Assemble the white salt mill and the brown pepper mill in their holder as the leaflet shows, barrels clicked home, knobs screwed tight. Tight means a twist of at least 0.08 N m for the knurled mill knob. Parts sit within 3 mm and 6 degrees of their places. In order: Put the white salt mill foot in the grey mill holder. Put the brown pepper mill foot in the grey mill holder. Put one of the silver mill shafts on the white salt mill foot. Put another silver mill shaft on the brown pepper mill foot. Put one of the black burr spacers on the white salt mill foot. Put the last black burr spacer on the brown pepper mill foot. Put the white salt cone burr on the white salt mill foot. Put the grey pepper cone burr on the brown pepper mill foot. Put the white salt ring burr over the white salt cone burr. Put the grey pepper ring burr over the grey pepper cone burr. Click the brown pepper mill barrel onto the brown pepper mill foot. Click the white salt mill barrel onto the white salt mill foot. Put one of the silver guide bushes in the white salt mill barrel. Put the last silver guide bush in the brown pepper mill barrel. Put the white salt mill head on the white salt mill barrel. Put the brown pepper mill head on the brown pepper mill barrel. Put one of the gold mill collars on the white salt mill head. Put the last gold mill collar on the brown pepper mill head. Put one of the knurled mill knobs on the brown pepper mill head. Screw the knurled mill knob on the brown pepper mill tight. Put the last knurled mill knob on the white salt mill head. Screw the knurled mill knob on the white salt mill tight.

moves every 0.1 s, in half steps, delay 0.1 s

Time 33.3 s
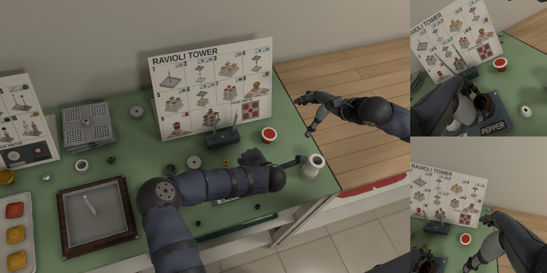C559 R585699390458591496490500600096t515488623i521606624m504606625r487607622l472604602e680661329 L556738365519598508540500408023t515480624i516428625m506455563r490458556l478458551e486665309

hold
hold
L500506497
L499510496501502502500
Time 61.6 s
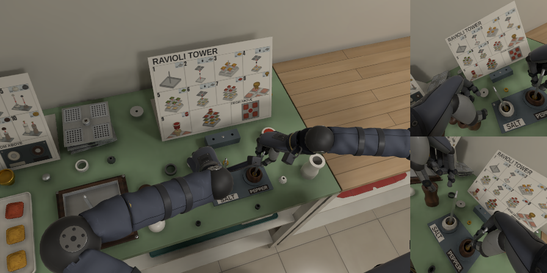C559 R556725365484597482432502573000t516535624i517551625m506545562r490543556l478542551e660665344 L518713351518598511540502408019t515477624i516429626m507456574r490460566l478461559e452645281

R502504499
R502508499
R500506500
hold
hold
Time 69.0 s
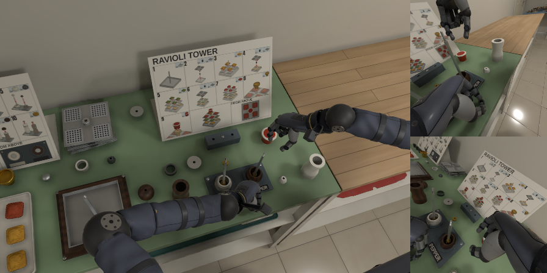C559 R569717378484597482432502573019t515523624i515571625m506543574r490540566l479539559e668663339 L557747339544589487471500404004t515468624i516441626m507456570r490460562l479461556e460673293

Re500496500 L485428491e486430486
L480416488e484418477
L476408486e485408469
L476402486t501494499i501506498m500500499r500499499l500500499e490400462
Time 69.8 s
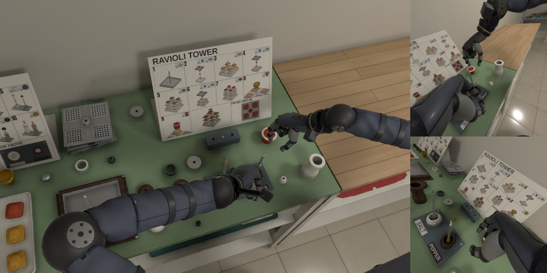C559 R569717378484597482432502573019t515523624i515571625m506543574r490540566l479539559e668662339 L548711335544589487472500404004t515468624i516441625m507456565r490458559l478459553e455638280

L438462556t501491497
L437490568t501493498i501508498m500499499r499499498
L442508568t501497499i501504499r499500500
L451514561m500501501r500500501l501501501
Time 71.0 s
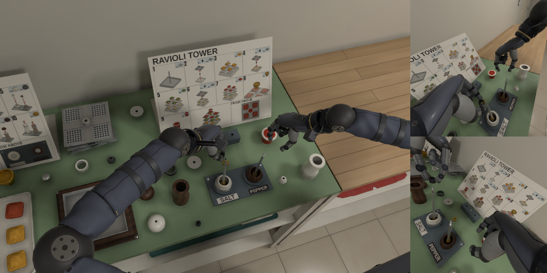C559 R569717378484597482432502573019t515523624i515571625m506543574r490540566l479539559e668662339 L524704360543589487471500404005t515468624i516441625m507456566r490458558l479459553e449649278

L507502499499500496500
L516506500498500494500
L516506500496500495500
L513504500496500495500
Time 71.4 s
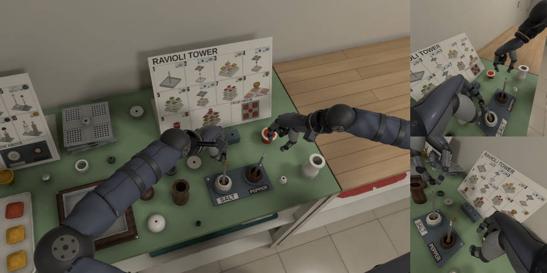C559 R569717377484597482432502573019t515523624i515571625m506543574r490540566l479539559e668662339 L525705359546588486471500404005t515468624i516441625m507456566r490458558l479459553e449650279

L507506499
L502508499
L500512497t502495499r500500501l500500501
L502516496
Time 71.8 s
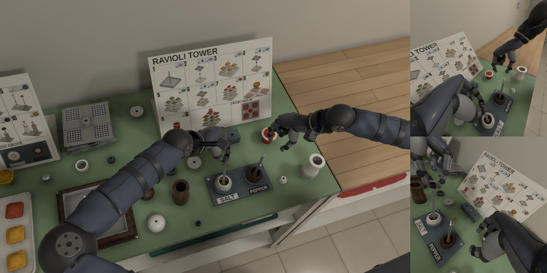C559 R569717378484597482432502573019t515523624i515571625m506543574r490540566l479539559e668662339 L527706360547587485471499404005t515468624i516441625m507456566r490458558l479459553e450651280

L505514493501500502500
L510512490504500505500
L511512488505500506500e506478501
L510514487505500503500e506480501
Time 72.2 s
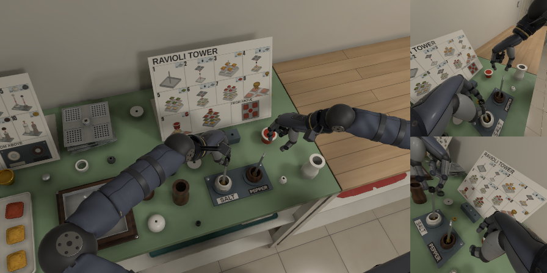C559 R569717378484597482432502573019t515523624i515571625m506543574r490540566l479539559e668662339 L528709358546588486471499404004t517468624i516441626m507456566r490458559l478459554e450651280

L506514492e503492500
L503514495e501502502
L500510500e501502502
L500506500t499495499i500506498e501500502
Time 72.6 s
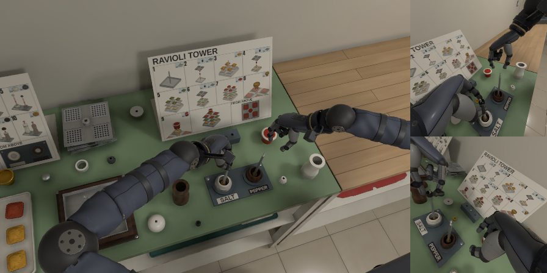C559 R569717377484597482432502573019t515523624i515571625m506543574r490540566l479539559e668663339 L530712356545589488472501404004t517468624i516441625m507456566r490458559l478459554e451649280

Lt499496499i500505499
hold
hold
hold
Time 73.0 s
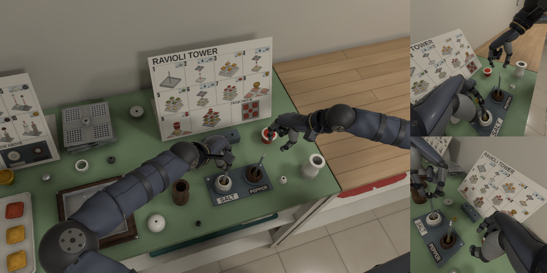C559 R569717378484597482432502573019t515523624i515571625m506543574r490540566l479539559e668663339 L530713356545589488471501404005t516468624i516441626m507456566r490458559l478459554e451649281

hold
L500514500
L500528500
L499544498
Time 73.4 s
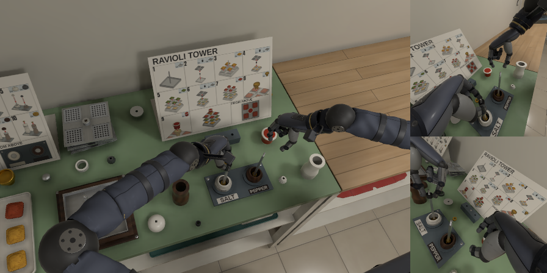C559 R569717378484597482432502573019t515523624i515571625m506543574r490540566l479539559e668663339 L530714356545589488471501404005t516468624i516441626m507456566r490458559l478459554e451649281

L497554500
L498560501
L500560500
L500556500
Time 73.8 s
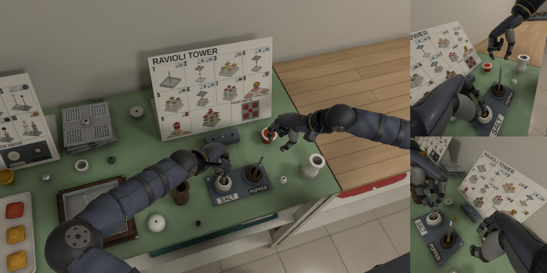C559 R569717378484597482432502573019t515523624i515571625m506543574r490540566l479539559e668663339 L529725357545589487471501404005t516468624i516441626m507456566r490458559l478459554e451655283

L500550500e509518514
L500542500e507514512
L500534500
L499526498
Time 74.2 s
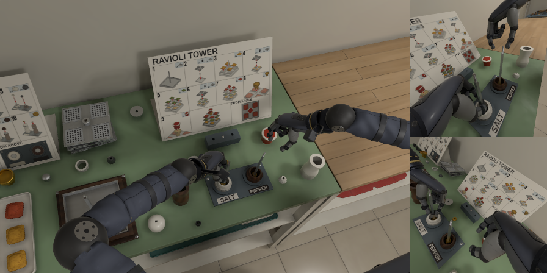C559 R569717378484597482432502573019t515523624i515571625m506543574r490540566l479539559e668662339 L529736357545589487471501404005t516468624i516441626m507456566r490458559l478459554e452660286

L499520498
L500510500
hold
hold
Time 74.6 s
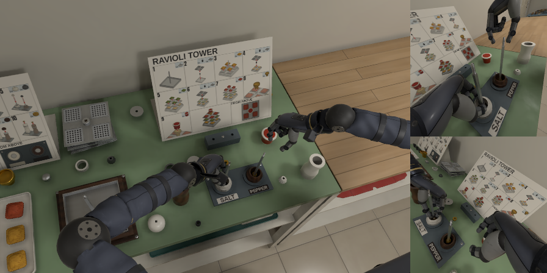C559 R569717378484597482432502573019t515523624i515571625m506543574r490540566l479539559e668662339 L529740357545589487471501404005t516468624i516441626m507456566r490458559l478459554e453663286

Lt500497499i501504498
Lt500499500i500501500
Lt500501500i500499500
Lt500502500i499498500
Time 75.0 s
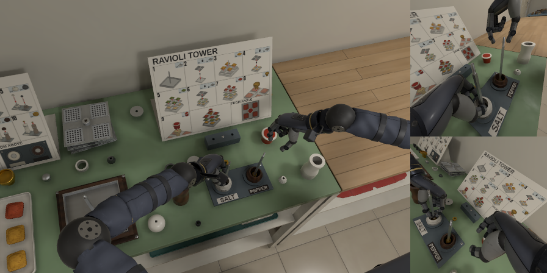C559 R569717377484597482432502573019t515523624i515571625m506543574r490540566l479539559e668662339 L529740357545589488472501404005t516469624i516441626m507456567r490458559l478459554e453662286

Lt500504500i499497500
Lt500505500i499495500
Lt500508500i500490500m500501503r500500502l500501502
Lt499505500m500502504l500501504
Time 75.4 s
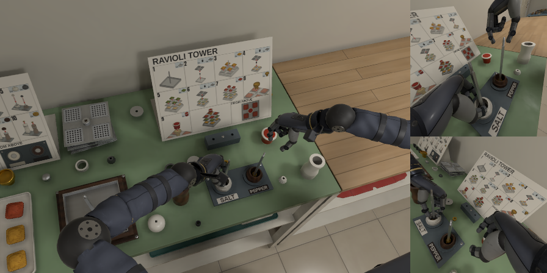C559 R569717378484597482432502573019t515523624i515571625m506543574r490540566l479539559e668662339 L529740357545589488471501404010t516472624i515438626m507456567r490458559l478459554e453662286

Lt499501500i500495500m500501504
Lt499498500i499500500m500501503r500500502l501501503
L497500500i500502500m499499504
L490496503t500499500m499500502r500500502
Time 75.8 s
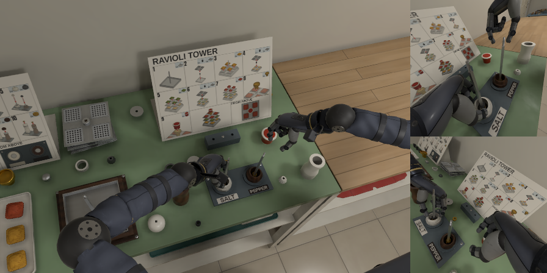C559 R569717378484597482432502573019t515523624i515571625m506543574r490540566l479539559e668662339 L529740357545589488471501404017t515476624i515430626m507458571r490458562l478460558e453662286

L479490507m500499501r500500502l500500501
L468482508m500499501
L459478510
L453476512r500501501
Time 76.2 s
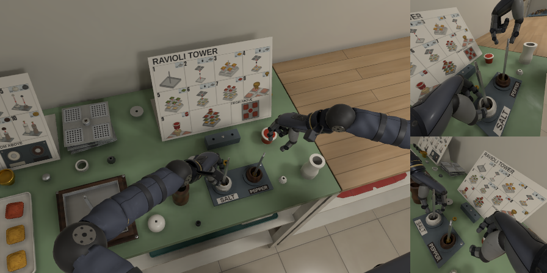C559 R569717378484597482432502573019t515523624i515571625m506543574r490540566l479539559e668662339 L525738358545589488471501404015t515475624i515431626m506457573r490458564l478461559e451664284

L450474515
L455476514r500501501
L465480511
L479488507
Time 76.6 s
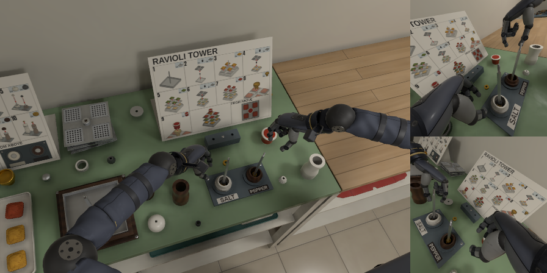C559 R569717377484597482432502573019t515523624i515571625m506543574r490540566l479539559e668662339 L515733361545589488472501404016t515475624i515431626m506456574r490459565l478461560e447667279

hold
hold
hold
R503486487t500503500i500498500
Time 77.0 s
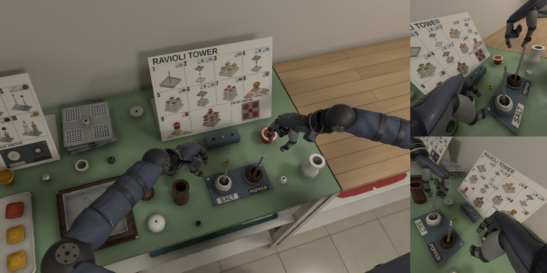C559 R569717378484597482432502573019t515523624i515571625m506543574r490540566l479539559e668662339 L512732362545589488471501404016t515475624i515431626m506456574r490460566l478461560e446668278

R506468472498500501500t500507499i500493499m500500499r500501498l500500499
R507452455498500504500t500502500i500498500m500500501r500501500l501500500
R508442444498498504500t500499500r500500501
R498438432495498504500l500500501
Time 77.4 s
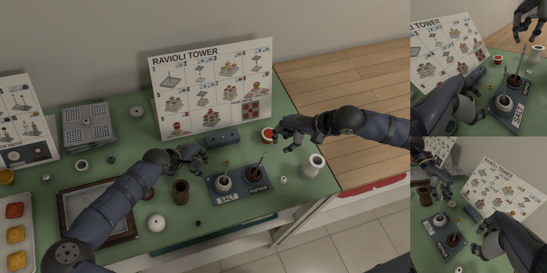C559 R570710370482597481432502573013t515527624i516567625m507543574r490541565l479539559e671661336 L512732362545589488471501404016t515475624i515431626m506456574r490460566l478461560e446668278

R483442423495500504500
R462456420495500504500
R444470419494500505500e470478520
R432484424494500505500e454474530 Le500492503
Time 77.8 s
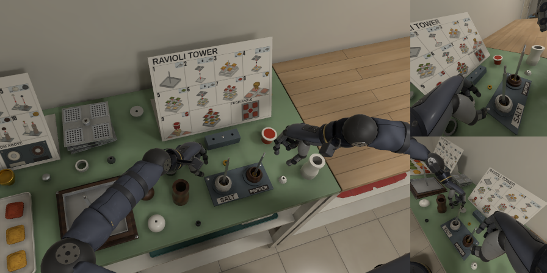C559 R565699354479595479431501573016t515525624i516568625m507543575r490540566l478539560e673657335 L513731361545589488471501404016t515475624i515431626m506456574r490460566l478461560e446668278

R426496426495500504500e441476538
R423500429497500505500e428478541
R423506431497500505500e418486542
R421518438497500505500e412494541
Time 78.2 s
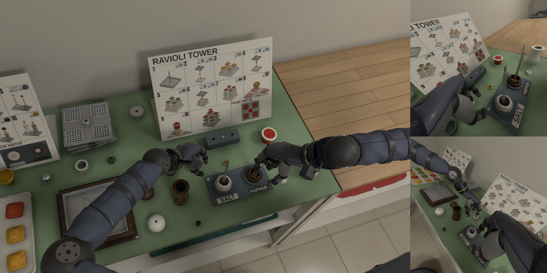C559 R549698338476594476431501573016t515525624i516568625m507543575r490540566l478539560e660652342 L512731362545589488471501404016t515475624i515431626m506456574r490460566l478461560e446666278

R422534445495500507500e407508538
R429556460495500507500e416528533
R434574476495500507500
R446586490497500505500
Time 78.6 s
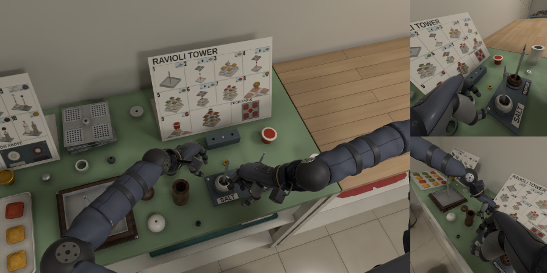C559 R532707327472592473431501573016t515525624i516568625m507543575r490540566l478539560e641653350 L512732361545589488472501404016t515475624i515431626m506456574r490460566l478461560e446666278

R453592500497500505500
R457592504497500505500e459570507 Le500498500
R461588506497500505500e463566502
R465576505e469558500
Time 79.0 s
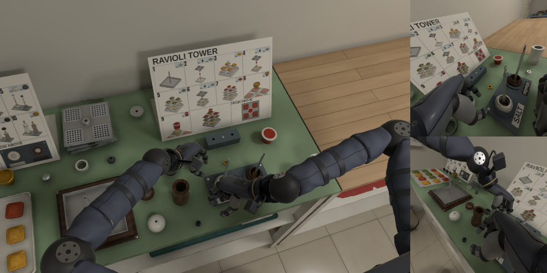C559 R521726327469590470431501572016t515525624i516568625m507543575r490540566l478539560e629668354 L512732362545589488472501404016t515475624i515431626m506456574r490460566l478461560e446666278

R471564506500500503500e475550498
R478550505500502503500
R484536503
R493520501500500503500
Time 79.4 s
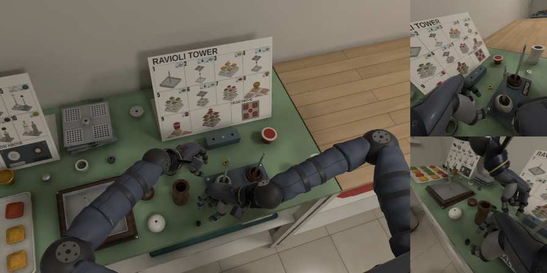C559 R515739328468589469431500573016t515525624i516568625m507543575r490540566l478539560e623679354 L512732362545589488472501404016t515475624i515431626m506456574r490460566l478461560e446666278

hold
R501500502500500500500
hold
hold
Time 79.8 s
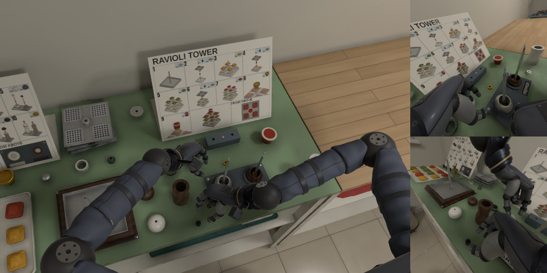C559 R515741328467589469431500572016t515525624i516568625m507543575r490540566l478539560e622681353 L512732362545589488471501404016t515475624i515431626m506456574r490460566l478461560e446666278

R490514490
R480530482
R480538482
R485536489
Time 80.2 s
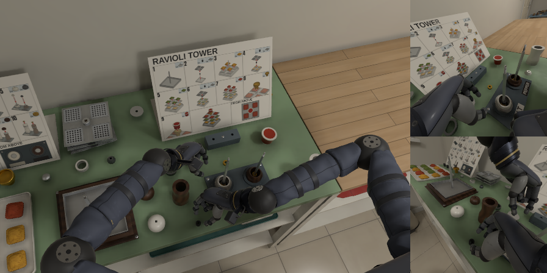C559 R512745325467589468431500572016t515525624i516568625m507543575r490540566l478539560e619684353 L512732362545589488471501404016t515475624i515431626m506456574r490460566l478461560e446666278

R492530494e488520495
R497524497e492512496
hold
R502504499
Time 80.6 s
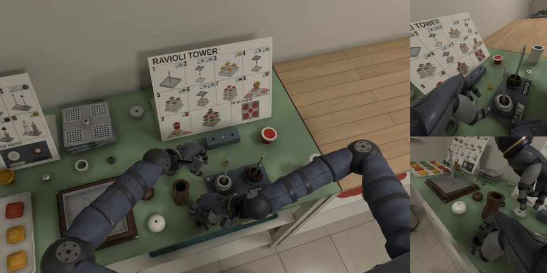C559 R511751324467589468431500572016t515525624i516568625m507543575r490540566l478539560e617689351 L512732362545589488471501404016t515475624i515431626m506456574r490460566l478461560e446666278

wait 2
Rt500504500i500496500
Rt500505500i500495500
Ri500495500
Rt499504500i500495500
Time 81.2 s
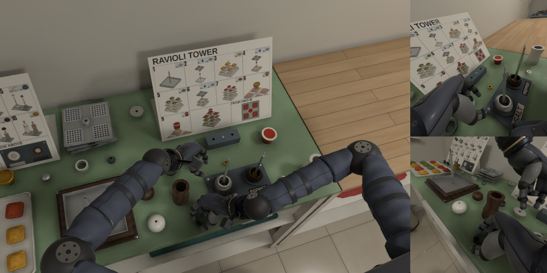C559 R511751324467589469431500572011t516528624i516565625m507543575r490540566l478539560e617689351 L512732362545589488471501404016t515475624i515431626m506456574r490460566l478461560e446666278

Rt499504500i500495500
Rt499504500i500495500
Rt499505500i500494500
Rt500503499i501496499m500500499
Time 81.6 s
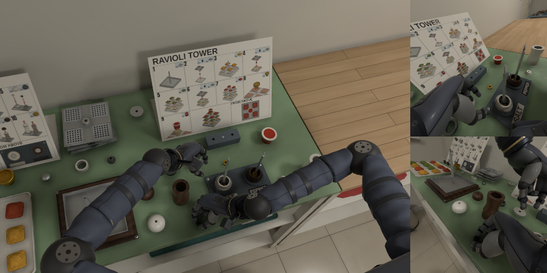C559 R511751324467589469431500572005t515531625i516560626m507543575r490540566l478539560e617689351 L512732361545589488471501404016t515475624i515431626m506456574r490460566l478461560e446666278

Rt500507497i501493497m500500498r500500498l501500498
Rt501512496i502489496m500500497r500500497
R500498500t500508498i501493498m500500497r500500497l501500497
R500486500t500505499i500496499m500500497r500500497
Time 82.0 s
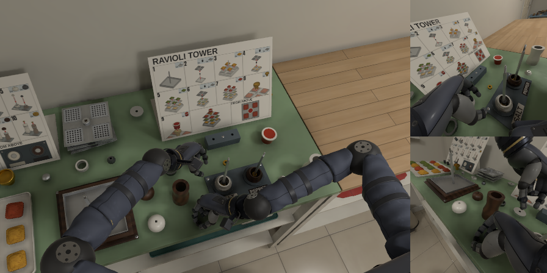C559 R511751324467589469431500572004t515532624i516559625m507543573r490540565l479539558e617689351 L512732362545589488471501404016t515475624i515431626m506456574r490460566l478461560e446666278

R500470500t500504499m500500497r500500497l500500498
R503454503m500500497l500500498
R508442506m500500497r500501498
R516428513e519442510
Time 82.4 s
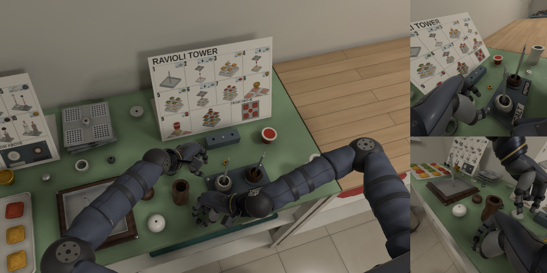C559 R511745325467589469431500572004t515532624i516559626m507544569r490540561l479539556e617686352 L512732362545589488471501404016t515475624i515431626m506456574r490460566l478461560e446666278

R521416519l500501499e526430510
R525406521e531424506
R526400522
R527398524500500500500t501506498i501495498r499501499
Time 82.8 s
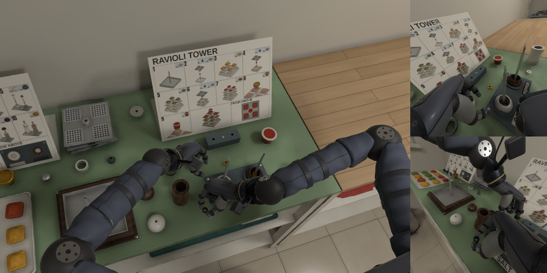C559 R515728328467589469431500573004t515532624i516559626m507544567r490541560l479540554e623672354 L512732362545589488471501404016t515475624i515431626m506456574r490460566l478461560e446666278

R530400527t501507498i501494498m500500499l500500499e545426492
R542408535t501508498i501493497m500501498r500501498
R554420546t501506499i501494498l500501499
R567444559t501505499i501495499
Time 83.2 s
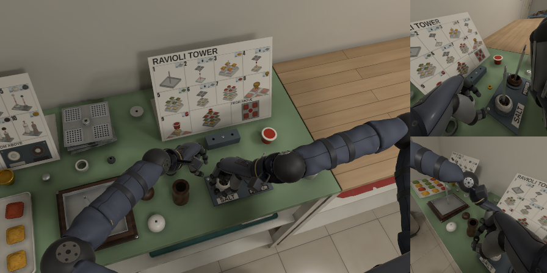C559 R522706335467589469431500573004t515532624i516559625m507544566r490542559l478540553e634657352 L512732361545589488471501404016t515475624i515431626m506456574r490460566l478461560e446666278

R574468568i501496499l501500500
R581490573m500499501r500500501
R580504572t500504499e580512468
R576514567l500500501
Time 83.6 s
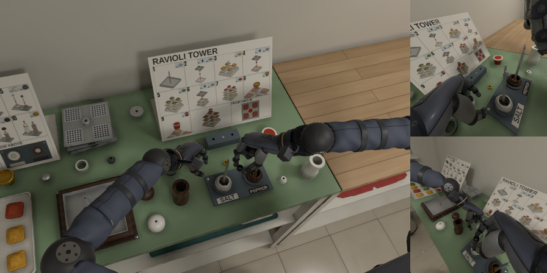C559 R538698349467589469431500573004t516532624i516559625m507544566r490542558l479541553e652655347 L512732362545589488471501404016t515475624i515431626m506456574r490460566l478461560e446666278

R568516561
R558520551
R547518542
R535516530
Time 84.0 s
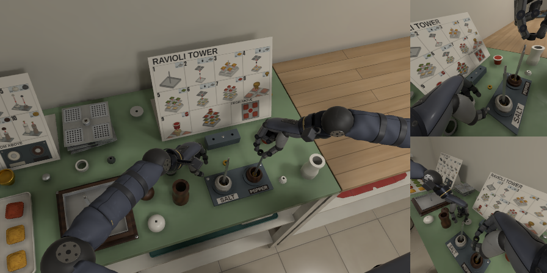C559 R553701362467589469431500573004t516532624i516559625m507544566r490542559l478541554e665660341 L512732361545589488472501404016t515475624i515431626m506456574r490460566l478461560e446666278

R526512522
R513508513
R504502505
hold
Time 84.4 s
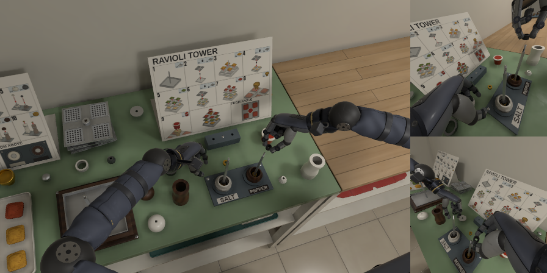C559 R559704367467589469431500573004t516532624i516559625m507544566r490542559l478541554e668662339 L512732362545589488472501404016t515475624i515431626m506456574r490460566l478461560e446666278

hold
R494502492500502497500
R490506488
R488506489500500497500
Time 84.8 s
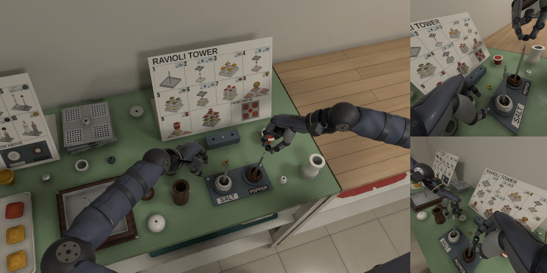C559 R558705366468589469432501573004t516532624i516559625m507544566r490542559l478541554e668662339 L512732362545589488471501404016t515475624i515431626m506456574r490460566l478461560e446666278

R490506490
R495506494
R500508497
R500512500e500494500
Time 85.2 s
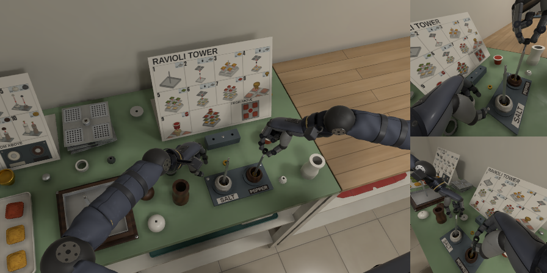C559 R556706365468590469432501573004t516532624i516559625m507544566r490542559l478541554e666662340 L512732362545589488471501404016t515475624i515431626m506456574r490460566l478461560e446666278

R500518500e494498502
R498520501
R500524500499500498500
R500520500
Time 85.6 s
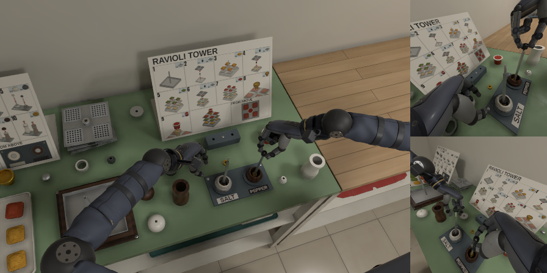C559 R556710365468590469432501573004t516532624i516559625m507544566r490542559l478541554e666662340 L512732362545589488471501404016t515475624i515431626m506456574r490460566l478461560e446666278

R500518500
R500510500
hold
hold
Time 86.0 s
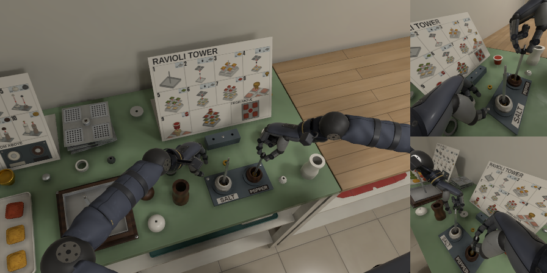C559 R556713365469590468432502573004t516532624i516559625m507544566r490542559l478541554e666663341 L512732362545589488471501404016t515475624i515431626m506456574r490460566l478461560e446666278

Rt501505499i500496499
R500506500
R500520500
R500536500
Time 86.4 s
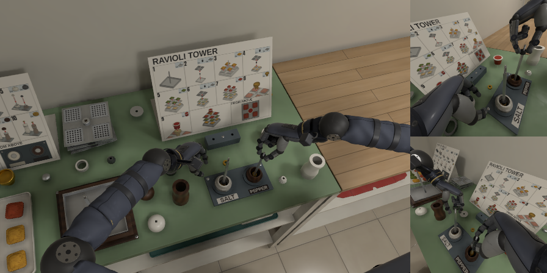C559 R556714365469590469432502573004t516532624i516560626m507544566r490542559l478541554e666663341 L512732362545589488471501404016t515475624i515431626m506456574r490460566l478461560e446666278

R500548500
R500556500
R502562499
R502558499
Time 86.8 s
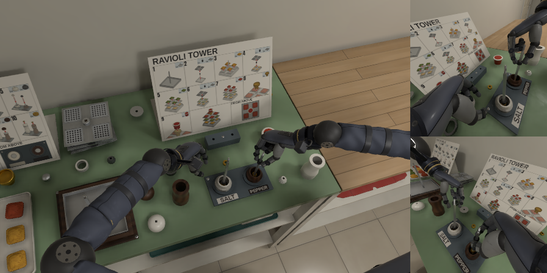C559 R556725365469590468431502573004t516533624i516560626m507544566r490542559l478541554e665667341 L512732362545589488472501404016t515475624i515431626m506456574r490460566l478461560e446666278

R500552500e491514505
R500544500
R500538500
R500530500
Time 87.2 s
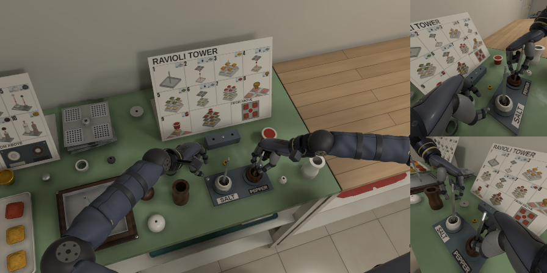C559 R556736365469590468432502573004t516533624i516560626m507544566r490542559l478541554e664671342 L512732362545589488471501404016t515475624i515431626m506456574r490460566l478461560e446666278

R500522500
R500514500
hold
hold
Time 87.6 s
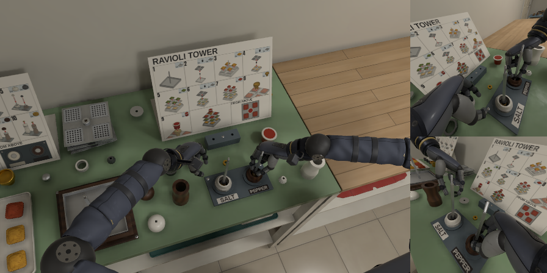C559 R556740365469590468432502573004t516533624i516560626m507544566r490542559l478541554e663674342 L512732362545589488471501404016t515475624i515431626m506456574r490460566l478461560e446666278

hold
Rt500502499i500497499
Rt500499500i500499500
Rt500499500i500502500
